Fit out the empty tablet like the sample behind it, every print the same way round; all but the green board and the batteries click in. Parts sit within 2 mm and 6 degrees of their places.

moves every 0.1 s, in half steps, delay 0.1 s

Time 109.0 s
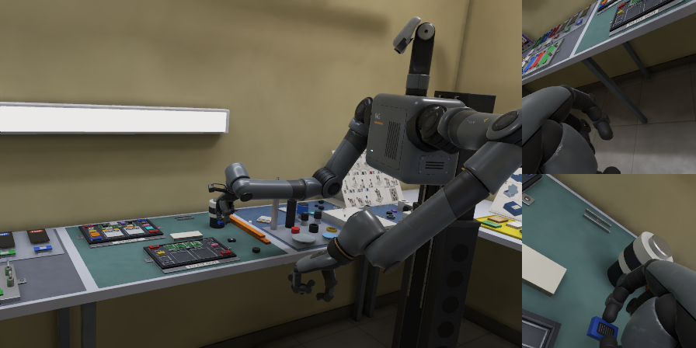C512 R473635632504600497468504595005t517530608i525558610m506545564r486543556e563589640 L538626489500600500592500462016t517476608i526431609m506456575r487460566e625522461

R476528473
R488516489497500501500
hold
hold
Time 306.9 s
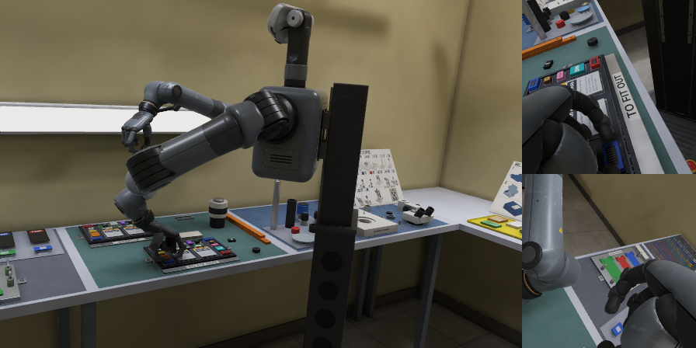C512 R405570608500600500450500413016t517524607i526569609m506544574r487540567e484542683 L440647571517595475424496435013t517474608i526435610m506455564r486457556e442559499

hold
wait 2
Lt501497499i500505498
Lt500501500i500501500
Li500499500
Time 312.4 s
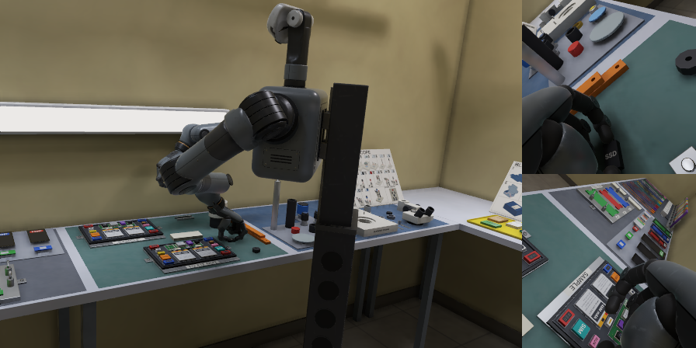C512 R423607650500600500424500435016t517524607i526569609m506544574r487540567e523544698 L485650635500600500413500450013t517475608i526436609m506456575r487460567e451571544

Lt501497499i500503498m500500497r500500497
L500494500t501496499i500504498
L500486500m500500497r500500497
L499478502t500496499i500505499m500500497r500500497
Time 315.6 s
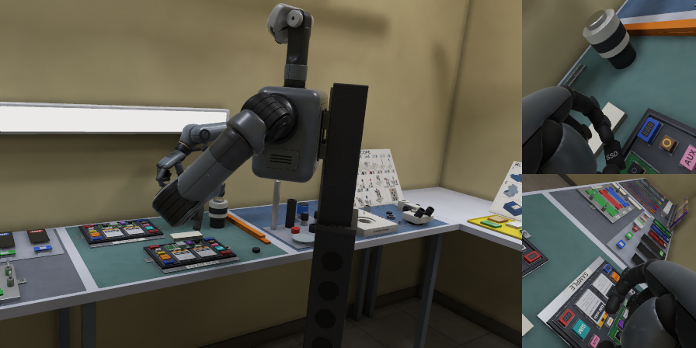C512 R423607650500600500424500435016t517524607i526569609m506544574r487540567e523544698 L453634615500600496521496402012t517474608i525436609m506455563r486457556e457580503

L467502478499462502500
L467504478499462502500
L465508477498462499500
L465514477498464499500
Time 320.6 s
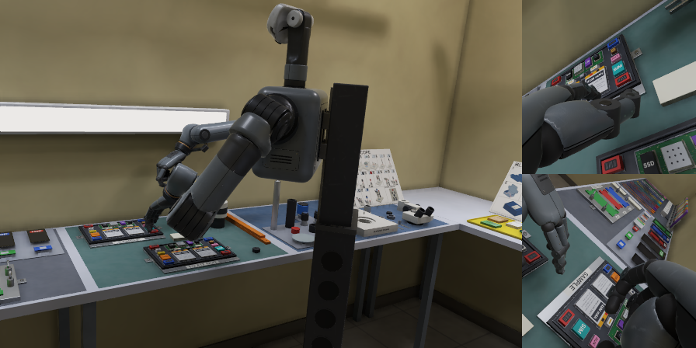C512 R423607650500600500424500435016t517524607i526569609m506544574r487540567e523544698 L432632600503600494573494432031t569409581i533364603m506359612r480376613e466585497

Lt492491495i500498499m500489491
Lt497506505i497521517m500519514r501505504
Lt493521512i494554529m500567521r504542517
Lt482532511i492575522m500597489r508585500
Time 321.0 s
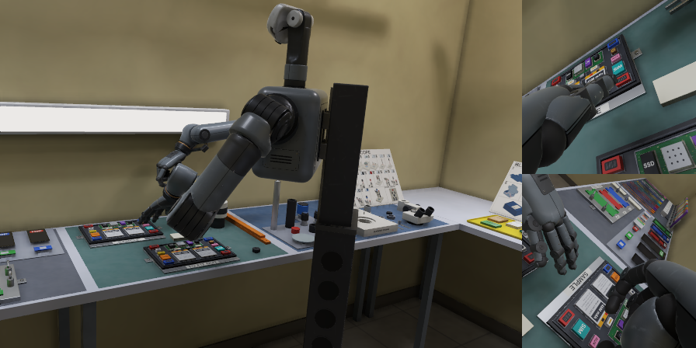C512 R423607650500600500424500435016t517524607i526569609m506544574r487540567e523544698 L432632600503600494573494432011t563408583i530384619m506378622r480376613e466585497

Lt468540501i493568506m500577458r507583462
Lt468542490m500536454r503549449
Lt476534482i498521496r500513466
Lt482528476i499512496r500502488
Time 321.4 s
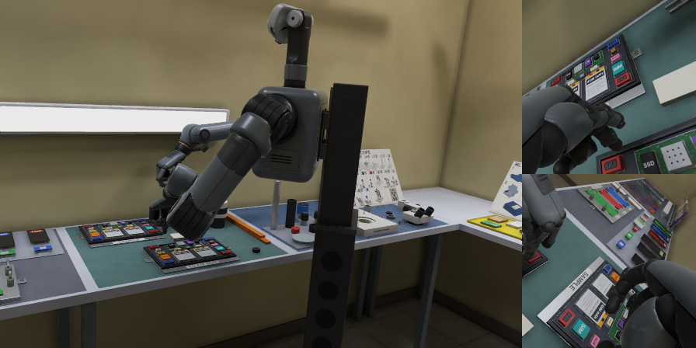C512 R423607650500600500424500435016t517524607i526569609m506544574r487540567e523544698 L432632600503600494573494432000t543429608i525439627m506455577r487459570e466585497

Lt483526475i499510496m500501498
L499502497504498502500t485537476i500506497
L496504495507496508500t492535503i500496501r500500499
L491508491513492514500t493522505i501484507
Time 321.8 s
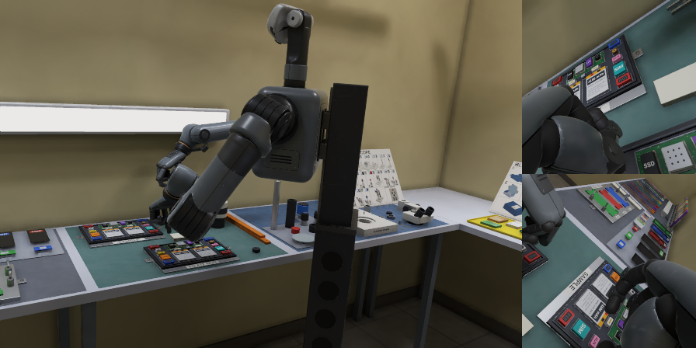C512 R423607650500600500424500435016t517524607i526569609m506544574r487540567e523544698 L431632600501600497574497433000t535434577i522466618m506456575r487460567e467585496

L487514486519490519500t494521506
L485516485523488526500i501483504
L485516485523488526500t494522507i502482504
L487516486521488525500i502477507
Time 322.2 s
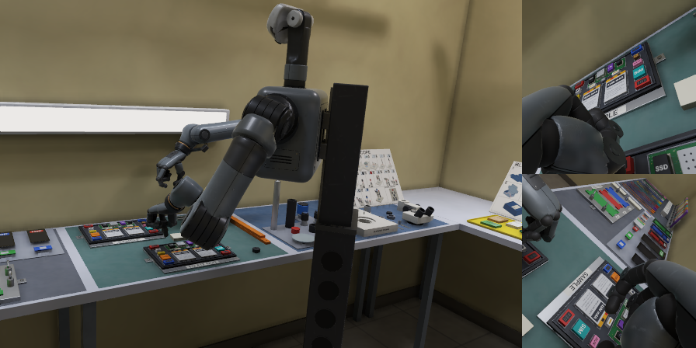C512 R423607650500600500424500435016t517524607i526569609m506544574r487540567e523544698 L428635598484598511578519441000t535434577i521480605m506456575r487460567e477588490

L486514488519488524500t495522508i502476512e548512487
L490512490515490519500i502474515
L491512491510494515500t495522509i502473517
L494512494506496510500
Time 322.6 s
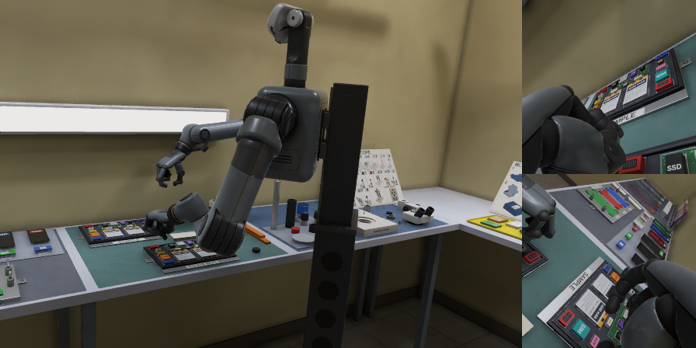C512 R423607650500600500424500435016t517524607i526569609m506544574r487540567e523544698 L425638596469593520578537449000t535434578i521484595m506456575r487460567e486591489

Lt495522509i502472520
hold
Lt495522510
Lt495521509
L500506500t495521510i502472521
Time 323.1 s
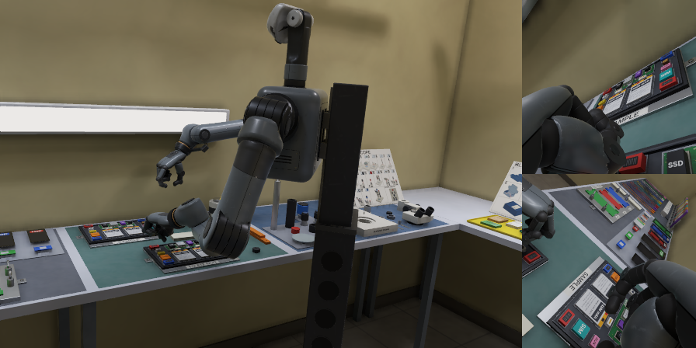C512 R423607650500600500424500435016t517524607i526569609m506544574r487540567e523544698 L424639595467592521578539450000t535435578i521485594m506456575r487460567e487591489

L500516500t494521509
L500530500t494521510
L500540500t494521509i502472521
L500536500t494521510
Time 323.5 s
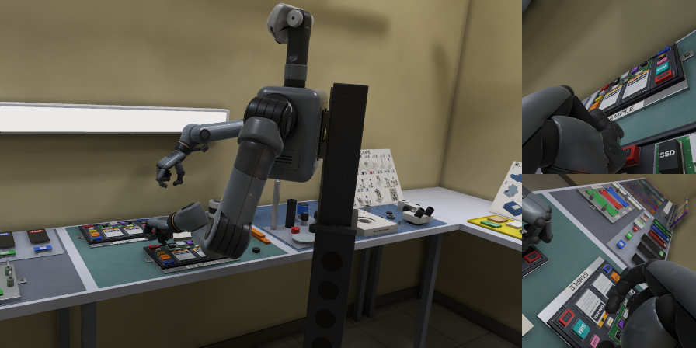C512 R423607650500600500424500435016t517524607i526569609m506544574r487540567e523544698 L424645595467592521578539450000t535435578i521485594m506456575r487460567e489592491

L501518498t494521509
L501486498t494521510i502471522
L500456500t494521509i503466524
L508450489t494521510i502468523e494488477
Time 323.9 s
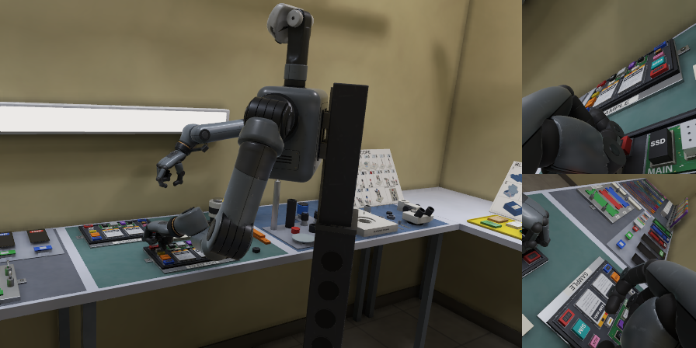C512 R423607650500600500424500435016t517524607i526569609m506544574r487540567e523544698 L424643595467592521578539450000t535435578i521485593m506456575r487460567e489592490

L525478466500498500500t494521509i502471522e514486462
L529504463t494521510i502472522
L518512480i502472521
L505514496t492523510
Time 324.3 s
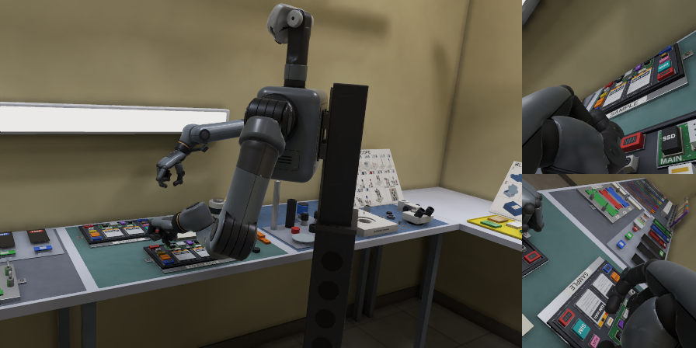C512 R424607650500600500424500435016t517524607i526569609m506544574r487540567e523544698 L429641589467592521578539451000t536435579i521485593m506456575r487460567e492590484

L499514502
L499508502
Lt492522509i502471522
L501500498i502471523
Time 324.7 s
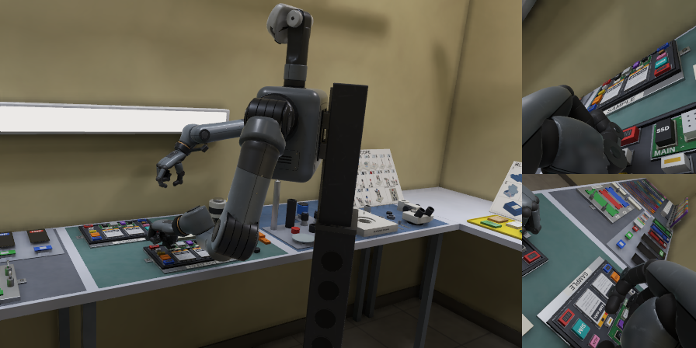C512 R423607650500600500424500435016t517524607i526569609m506544574r487540567e523544698 L429643590467592520578539451000t536436579i521485592m506456575r487460567e493590485

Li502470523
hold
L498500499
L496496500
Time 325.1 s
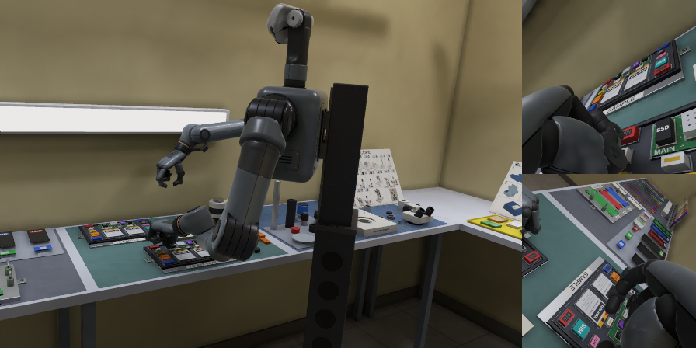C512 R423607650500600500424500435016t517524607i526569609m506544574r487540567e523544698 L429643590467592520578539451000t536436579i521485592m506456575r487460567e493590485

L496506500i502468524
L498528499i502467524
L501536498
hold
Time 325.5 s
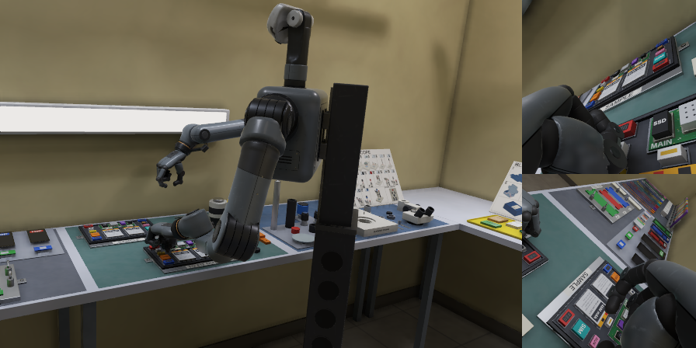C512 R423607650500600500424500435016t517524607i526569609m506544574r487540567e523544698 L428647589467592520578539451000t536436579i521485592m506456575r487460567e493591486

L500486500i503465525
L502456501i503465525e489490487
L508450489i502469524
L522480467500498500500i502471523
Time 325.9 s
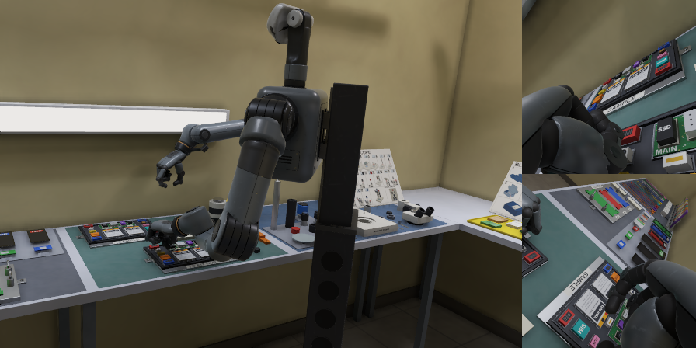C512 R423607650500600500424500435016t517524607i526569609m506544574r487540567e523544698 L429640589467592521578539451000t536436579i521485592m506456575r487460567e492589483

L524506463500496500500i502470523
L513512480
L503522495i502471522
L498538499i502471522
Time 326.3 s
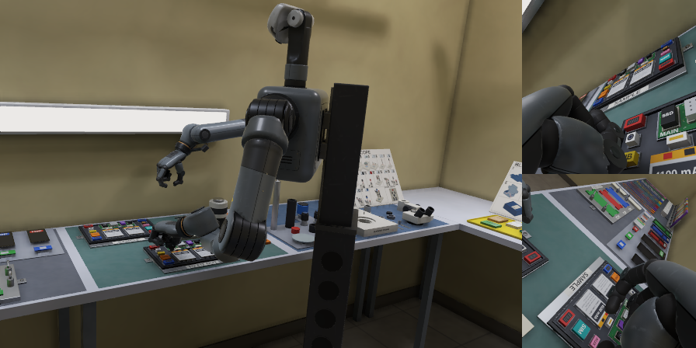C512 R424607650500600500424500435016t517524607i526569609m506544574r487540567e523544698 L432643584467592520579539453000t536436579i521485593m506456575r487460567e497588480

L500538500
L501520498
L501488498i502468524e494496494
L501456498i503462527e490490485
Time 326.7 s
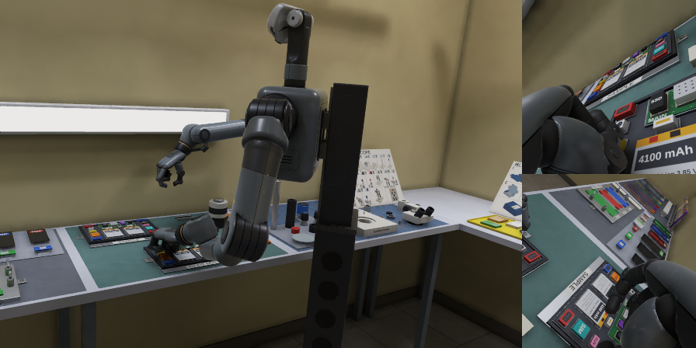C512 R424607650500600500424500435016t517524607i526569609m506544574r487540567e523544698 L432646583467592520579538452000t536436579i521485592m506456575r487460567e497589481

L510450485500498500500i503464525e503484474
L528478456500496500500i502466524e528476461
L533504452502494501500i502467524e535478464
L519512474e519490485
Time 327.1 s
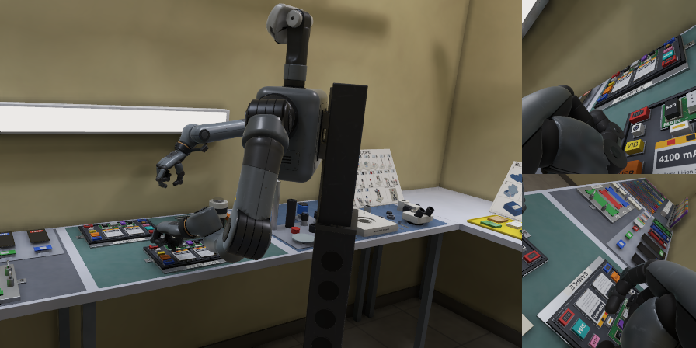C512 R423607650500600500424500435016t517524607i526569609m506544574r487540567e523544698 L437641577467592519580539455000t536436579i521485593m506456575r487460567e501585474

L502522492
L498538499
L500538500
hold
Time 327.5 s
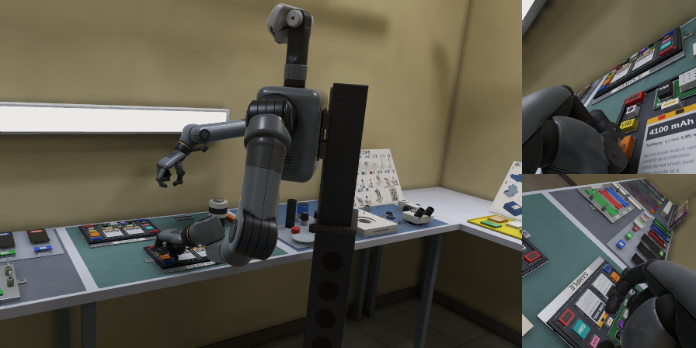C512 R423608650500600500424500435016t517524607i526569609m506544574r487540567e523544698 L437647576466592520580539455000t536436579i521485592m506456575r487460567e503586475

L501488498i503463526
L500458500i503464525
L508452484499498502500i502467524
L525476452497494501500i502471522
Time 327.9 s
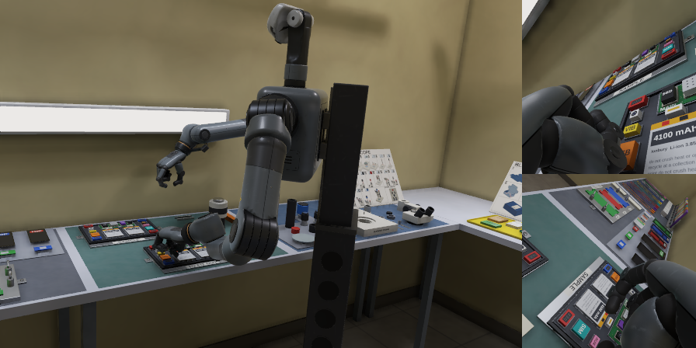C512 R423608650500600500424500435016t517524607i526569609m506544574r487540567e523544698 L438641575466592519581539456000t536436579i521485592m506456575r487460567e503584473

L530502448500492500500
L515512472e513486484
L504522493
L498538499i502470523
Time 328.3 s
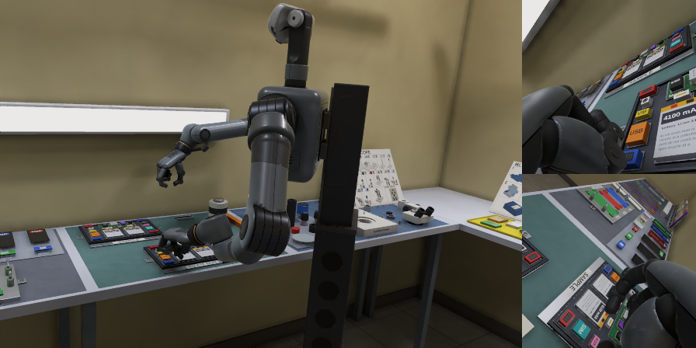C512 R424607650500600500424500435016t517524607i526569609m506544574r487540567e523544698 L442643567465592518582539459000t536436579i521485592m506456575r487460567e507580469

L500536500
L500518500i502468523
L501486498i502468524
L500452500i502467524
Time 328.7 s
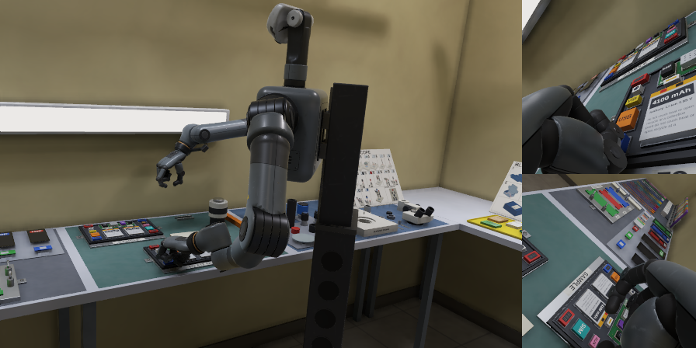C512 R424607650500600500424500435016t517524607i526569609m506544574r487540567e523544698 L442646567465592518582539459000t536436579i521485592m506456575r487460567e508581470

L501450519498504499500
L503476549498512499500e475514516
L504496573500518500500i502466524e467528532
L503502579500520500500i502472522e465532540
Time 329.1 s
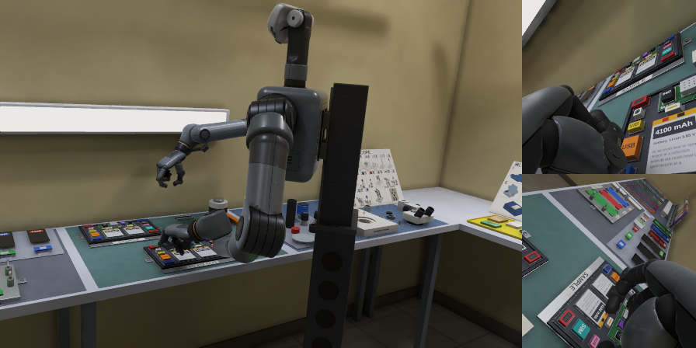C512 R424607650500600500424500435016t517524607i526569609m506544574r487540567e523544698 L442640577467592520579539452000t536436579i521485592m506456575r487460567e504583472

L506504578500520500500e466530543
L506502578500518500500e465526545
L505506559500514500500i502471522
L502510526
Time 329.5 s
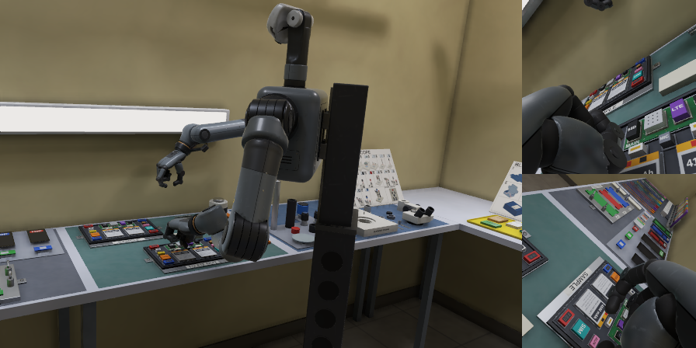C512 R423607650500600500424500435016t517524607i526569609m506544574r487540567e523544698 L443641592469592524572539442000t536436579i521485593m506456575r487460567e497589482

L500512504
L501512498i502470523
hold
L500502500i502468523
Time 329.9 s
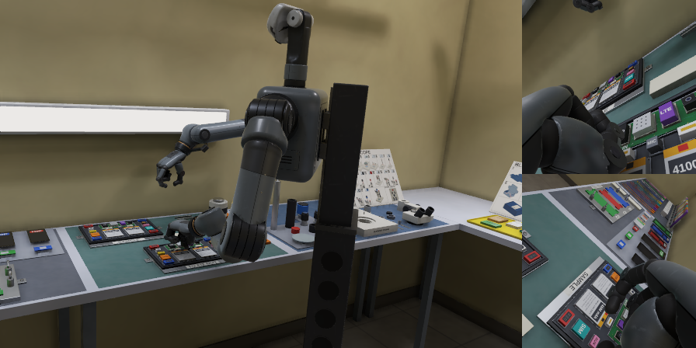C512 R423607650500600500424500435016t517524607i526569609m506544574r487540567e523544698 L443643593470592524571539442000t536436579i521485593m506456575r487460567e497590482

Li502468523
hold
Li502467525
L498498499i502466525
L497496501t492522510i502472522
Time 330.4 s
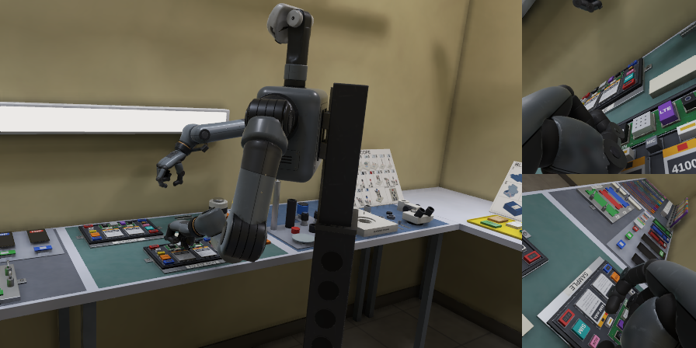C512 R423607650500600500424500435016t517524607i526569609m506544574r487540567e523544698 L443643593470592524571539442000t536436579i521485593m506456575r487460567e497590482

L497506501
L498528499
L499534497
L501518498i502471522
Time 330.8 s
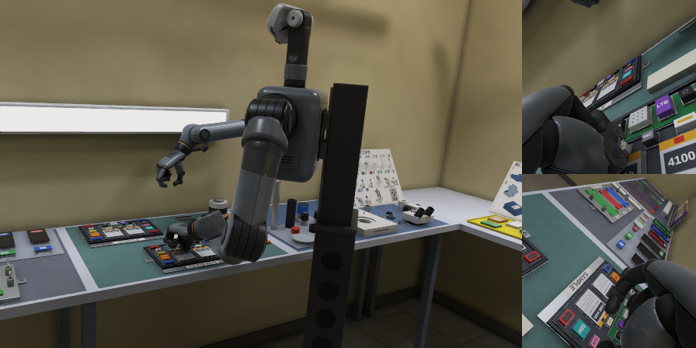C512 R423607650500600500424500435016t517524607i526569609m506544574r487540567e523544698 L443647593470592524571539442000t536436579i521485592m506456575r487460567e498591484

L501488498t492522509i502469524
L502458501i503463526e487490486
L487450516t492522510i503465525
L464476537i502467524
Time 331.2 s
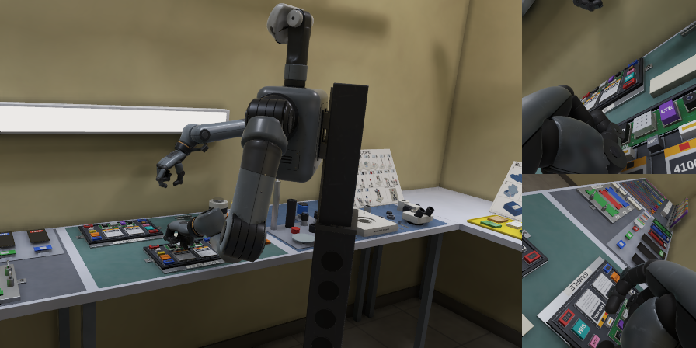C512 R423607650500600500424500435016t517524607i526569609m506544574r487540567e523544698 L442641594470592524572539442000t536436579i521485592m506456575r487460567e495590483

L460500540t492522509
L479510523t492522510
L495520504t492522509
L501536498t492522510
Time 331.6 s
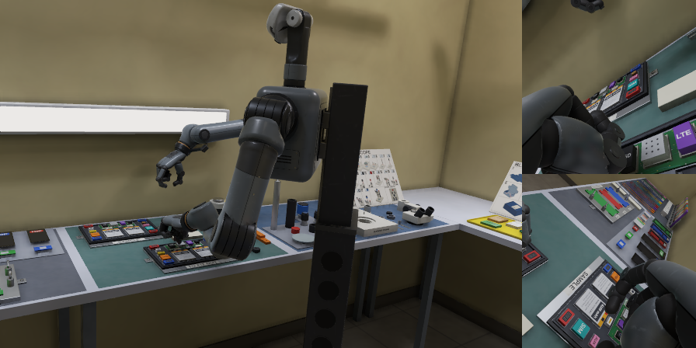C512 R423608650500600500424500435016t517524607i526569609m506544574r487540567e523544698 L436643600470592524572538442000t536436579i521485593m506456575r487460567e492592489

L501536498t492522509i502473521
Lt492522510i502472522
L500488500t492522509
L500454500t492522510i503466525e487492486
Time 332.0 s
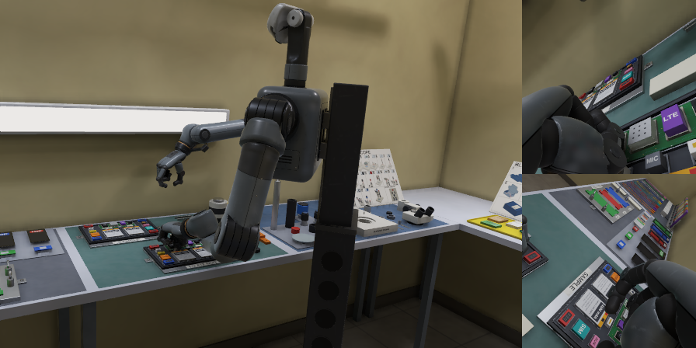C512 R423607650500600500424500435016t517524607i526569609m506544574r487540567e523544698 L436646600470592524572539442000t536436579i521485593m506456575r487460567e493593490

L515450510500504500500i502468523e485492490
L539478525500512500500t492522509i502470522e493500501
L542504527500514500500e502504505
L524512515i502468524e504504505
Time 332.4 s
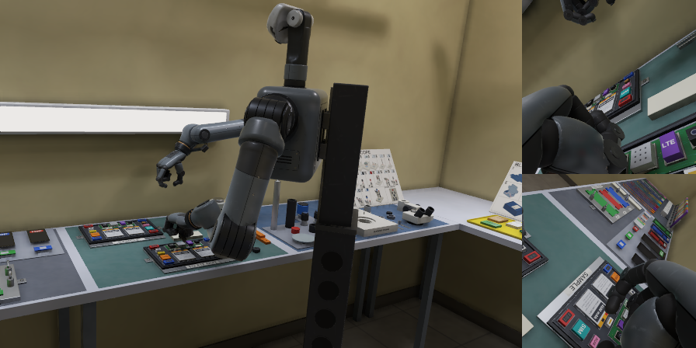C512 R424607650500600500424500435016t517524607i526569609m506544574r487540567e523544698 L442640603471592526567539437000t536436579i521485592m506456575r487460567e491592489

L505522503i502467525e506502506
L499538497e510506507
L499536497i502466524e510506507
L500518500e504502505
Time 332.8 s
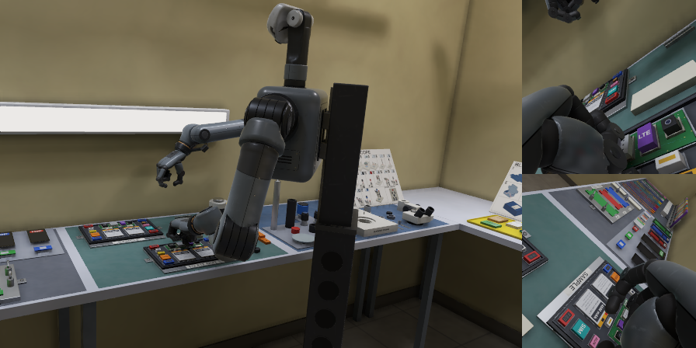C512 R423607650500600500424500435016t517524607i526569609m506544574r487540567e523544698 L443647604472592526567538437000t536436579i521485593m506456575r487460567e493593490

L502486501i502472522e497498496
L502454501i502466525e488494489
L515450490500502500500i502469524
L540482467500504500500i502470523
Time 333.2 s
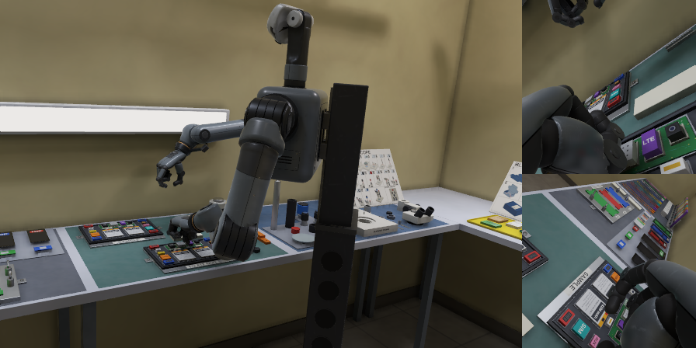C512 R423607650500600500424500435016t517524607i526569609m506544574r487540567e523544698 L444640603472592527567539436000t536436579i521485592m506456575r487460567e492592488

L545508463500504500500
L525514479
L506522494
L498538499
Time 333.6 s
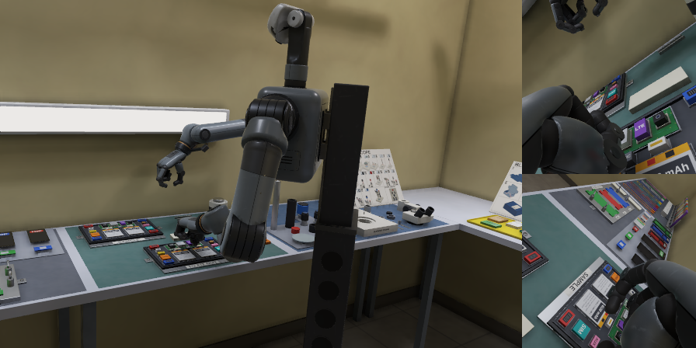C512 R424607650500600500424500435016t517524607i526569609m506544574r487540567e523544698 L450643598472592527566539435000t536436579i521485593m506456575r487460567e497591483

L498536499i502468523
L501518498
L501486498i502467524e491496495
L500454500e484490487
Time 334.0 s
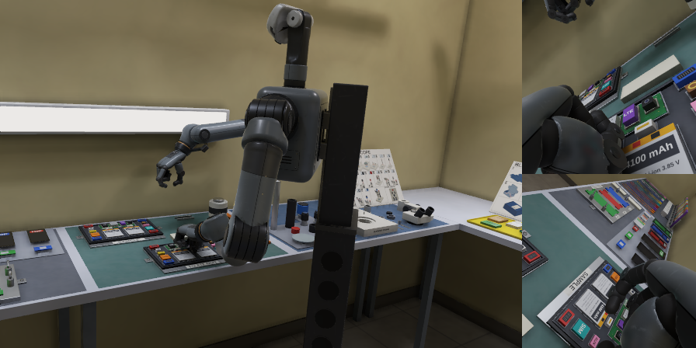C512 R424607650500600500424500435016t517524607i526569609m506544574r487540567e523544698 L450646598472592527566539435000t536436579i521485592m506456575r487460567e498591484

L517452511500506500500e486492492
L545480531500516500500i502473521e493500505
L547504532500516500500i502472521e499506511
L526512516i502472522
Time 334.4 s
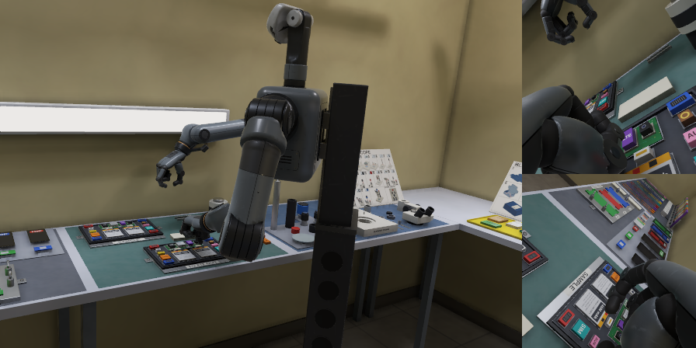C512 R423607650500600500424500435016t517524607i526569609m506544574r487540567e523544698 L457641603474592529560539430000t536436579i521485592m506456575r487460567e496591484

L505514503
L498512499i502470523
L500508500
hold
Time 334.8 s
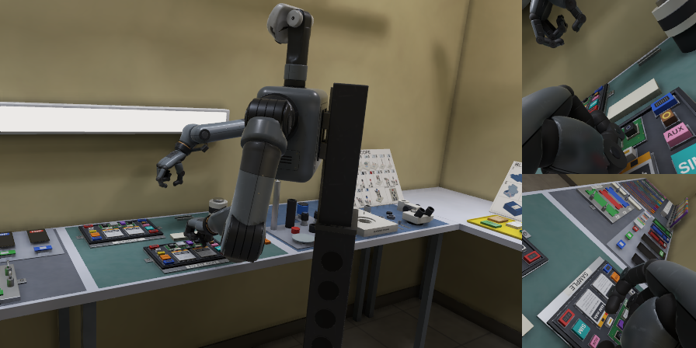C512 R423607650500600500424500435016t517524607i526569609m506544574r487540567e523544698 L458643603475592530560539430000t536436579i521485592m506456575r487460567e497591485

Lt492522510i502468524
Lt492522509i502467524
hold
L500508500i502466524
L498524499t492522510i502473522
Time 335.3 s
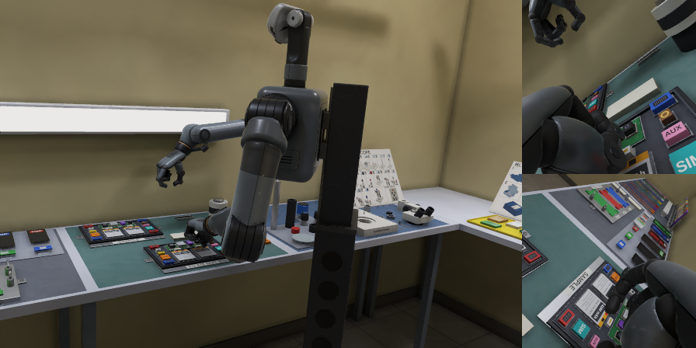C512 R423607650500600500424500435016t517524607i526569609m506544574r487540567e523544698 L458644603475592530560539430000t536437579i521485592m506456575r487460567e497591485

L498526499i502472522
Lt492521508i502471522
L501488498t492522510i502468524
L501458498t492521509i503462527
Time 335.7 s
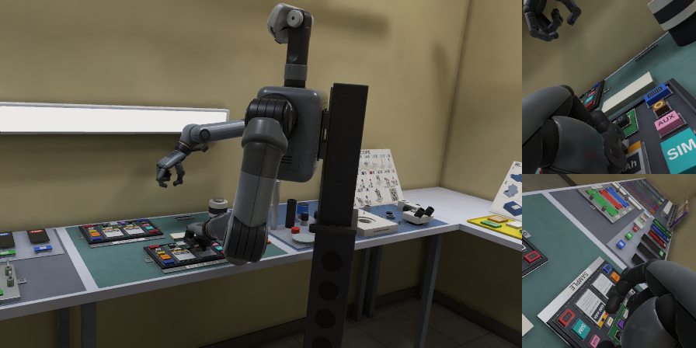C512 R423607650500600500424500435016t517524607i526569609m506544574r487540567e523544698 L458647603475592530560539430000t536437579i521485591m506456575r487460567e498592486

L484450512500498500500t492522510i503464526e474496502
L455476533500494500500t492521509i502466525e463510530
L452500535500494500500t492522510e472514539
L474510518500496500500t492521509e490508522
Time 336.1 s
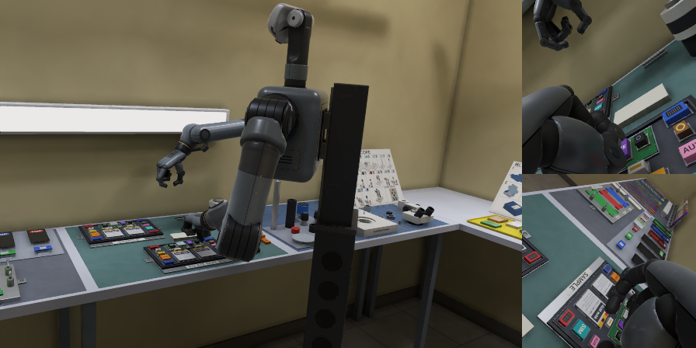C512 R424607650500600500424500435016t517524607i526569609m506544574r487540567e523544698 L452640607474592529561539431000t536436579i521485593m506456575r487460567e492593490

L494520503
L499536497
L499534497
L500518500
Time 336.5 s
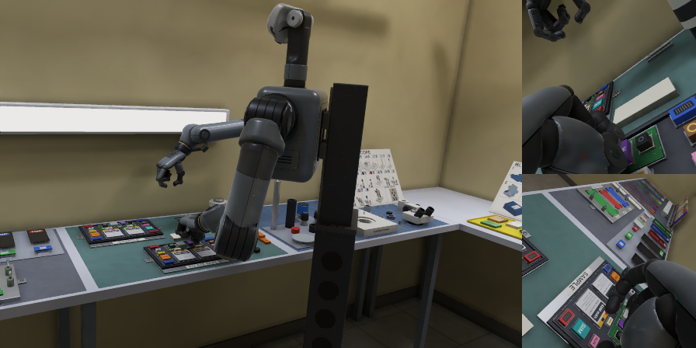C512 R424607650500600500424500435016t517524607i526569609m506544574r487540567e523544698 L450646608474592529562539432000t536436579i521485593m506456575r487460567e494594492

L502488501
L502456501i502468524
L511450508500504500500i502470523
L533478520500510500500i502471522e487498502
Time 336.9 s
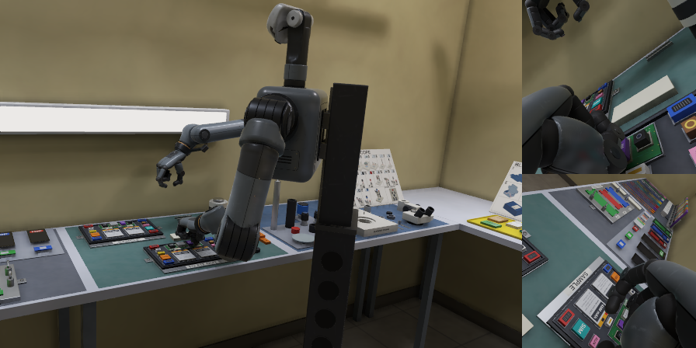C512 R423607650500600500424500435016t517524607i526569609m506544574r487540567e523544698 L450641609474592529562539432000t536436579i521485593m506456575r487460567e492593491

L533502522500510500500i502472521
L518512514500506500500
L505522503
L501536498i502471522
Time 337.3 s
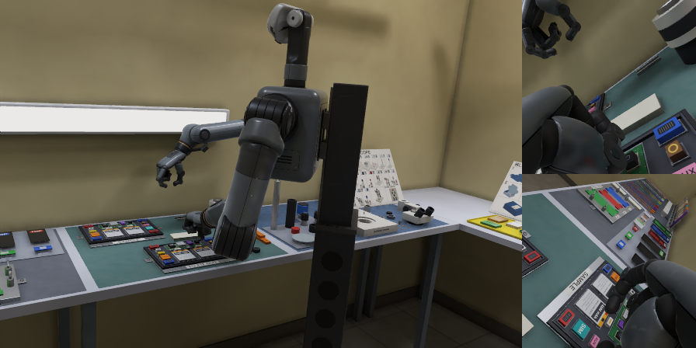C512 R423607650500600500424500435016t517524607i526569609m506544574r487540567e523544698 L455642612476592530558539428000t536436579i521485592m506456575r487460567e492594492

L499534497
Li502470523
L500486500i502468524
L502454501i502467524
